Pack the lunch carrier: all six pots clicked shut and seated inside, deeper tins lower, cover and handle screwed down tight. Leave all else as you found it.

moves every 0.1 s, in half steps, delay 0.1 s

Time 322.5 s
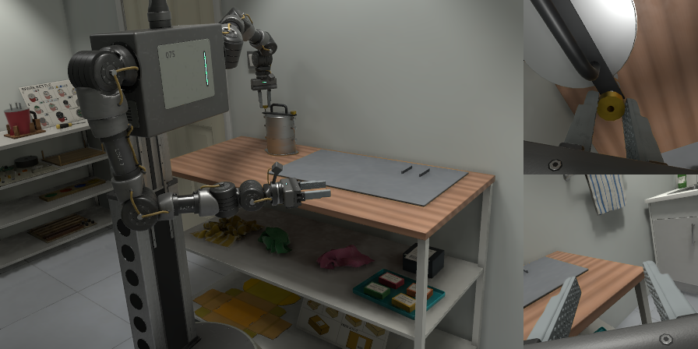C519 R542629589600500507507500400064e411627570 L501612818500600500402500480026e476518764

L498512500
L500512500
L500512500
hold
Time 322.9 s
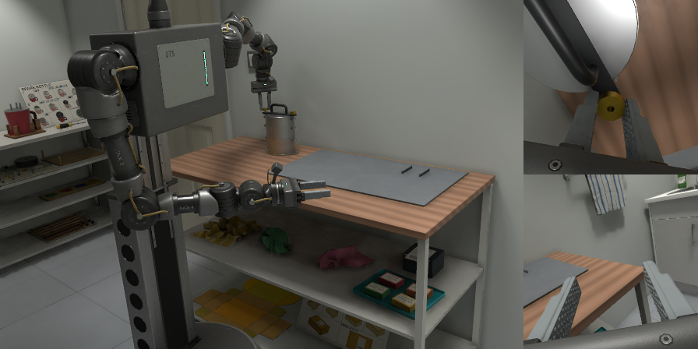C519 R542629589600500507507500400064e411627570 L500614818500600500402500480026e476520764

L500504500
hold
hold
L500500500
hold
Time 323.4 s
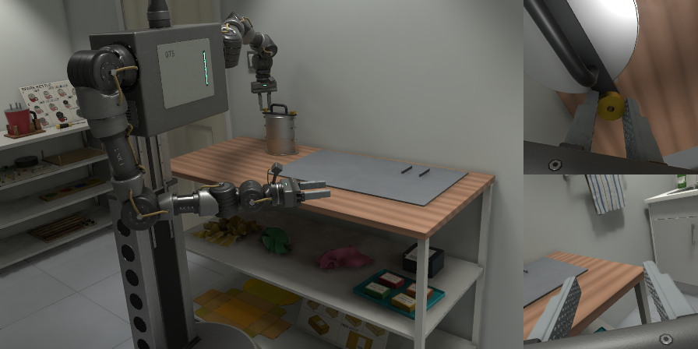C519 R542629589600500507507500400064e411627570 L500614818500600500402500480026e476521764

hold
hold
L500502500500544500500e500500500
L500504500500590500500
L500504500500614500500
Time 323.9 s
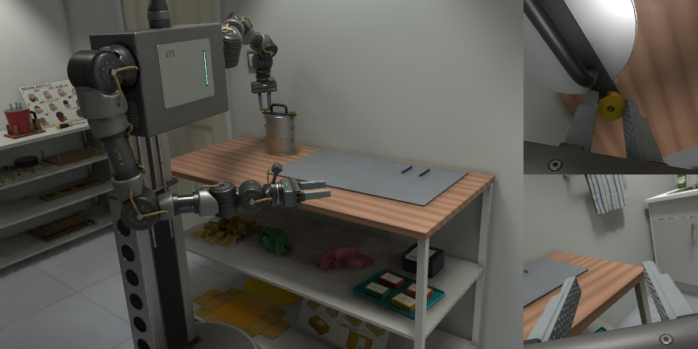C519 R542629589600500507507500400064e411627570 L500614818500600500400500500026e476520764

L500504500500616500500
L500504500500616500500
L500504500500616500500
L500504500500616500500
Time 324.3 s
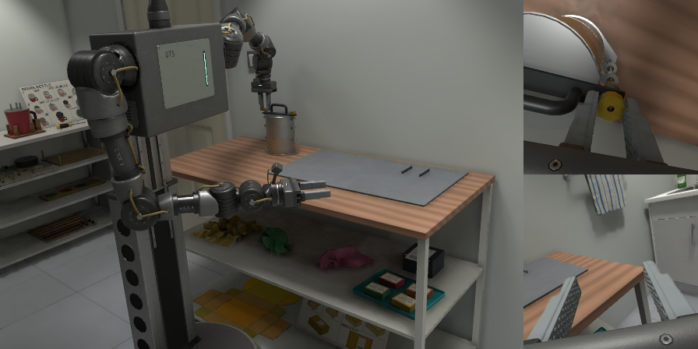C519 R542629589600500507507500400064e411627570 L500614818500600500431500572026e479515763

L500504500500616500500
L500504500500616500500
L500504500500616500500
L500504500500614500500
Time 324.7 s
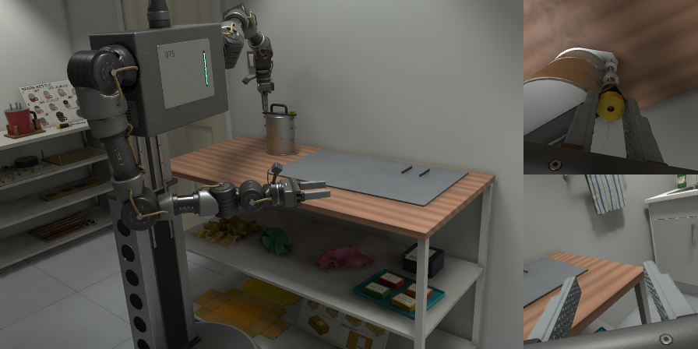C519 R542629589600500507507500400064e411627570 L500614818500600500506500600026e482511762

L500504500500616500500
L500504500500614500500
L500504500500616500500
L500504500500616500500e518500498
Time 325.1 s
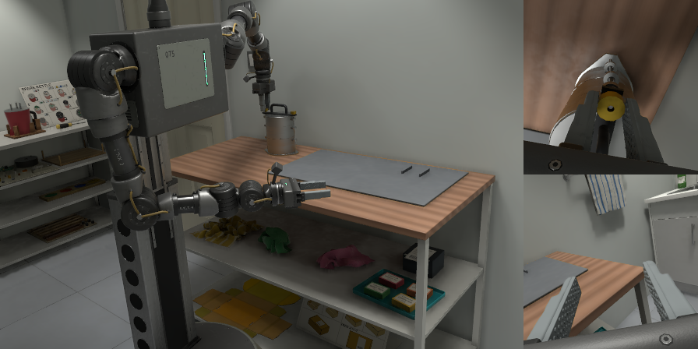C519 R542629589600500507507500400064e411627570 L500614818500600500577500564026e487509761

L500504500500616500500e508500499
L500504500500616500500e502502500
L500504500500616500500e500502500
L500504500500614500500e500502500
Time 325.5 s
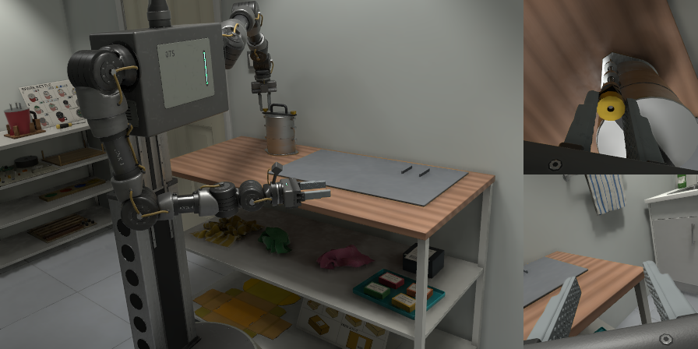C519 R542629589600500507507500400064e411627570 L500614818500600500599500487026e488509760

L500504500500614500500e502502500
L500504500500618500500e500502500
L500504500500616500500e496502502
L500504500500614500500e498502502
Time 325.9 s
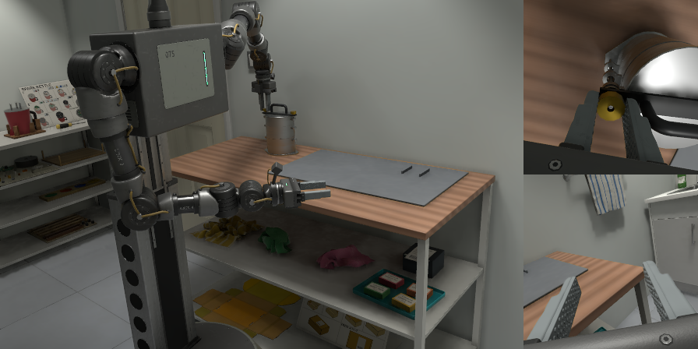C519 R542629589600500507507500400064e411627570 L500614818500600500558500419026e488509760

L500504500500614500500e502502500
L500504500500616500500e502502500
L500504500500616500500e502502500
L500504500500614500500e502502500
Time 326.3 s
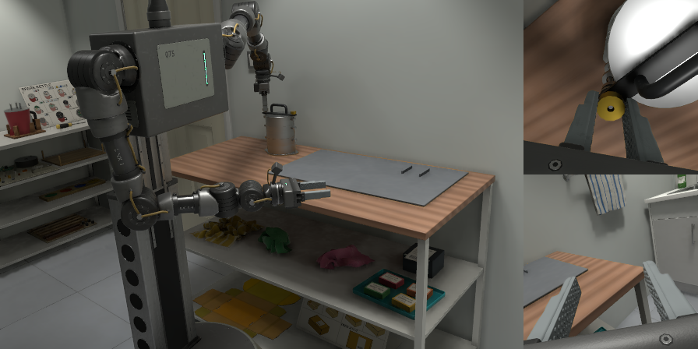C519 R542629589600500507507500400064e411626570 L500615818500600500481500402026e488509760

L500504500500608500500e502502500
L500504500500570500500
L500504500500528500500
L500504500500506500500
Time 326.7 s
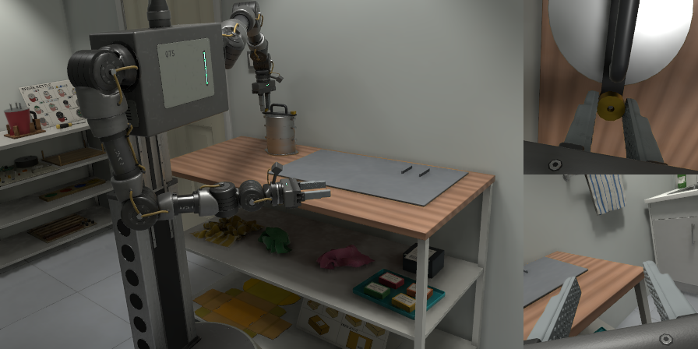C519 R542629589600500507507500400064e411626570 L500615818500600500429500430026e489509760

hold
hold
L500500500
hold
hold
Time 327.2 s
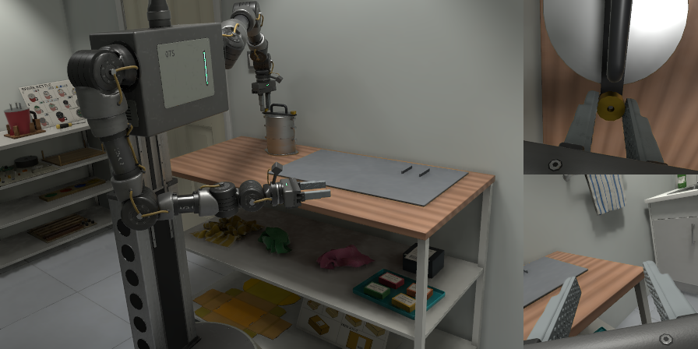C519 R542629589600500507507500400064e411626570 L500615818500600500428500431026e489509760

hold
L500500500500500500510
L500500500500500500507
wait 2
L500500500500484500500
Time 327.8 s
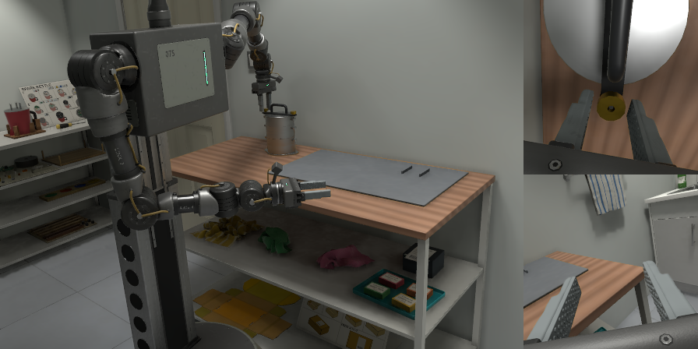C519 R542629589600500507507500400064e411626570 L500615818500600500428500431033e489509760

L500502500500444500500
L500502498500408500500
L498500498500394500500
L498498500500390500500
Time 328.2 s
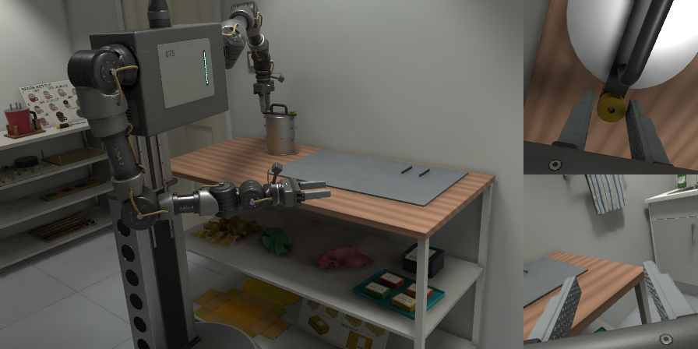C519 R542629589600500507507500400064e411626570 L501615818500600500466500406033e485510761

L500498500500392500500
L500498500500392500500
L500500500500390500500
L500500500500390500500
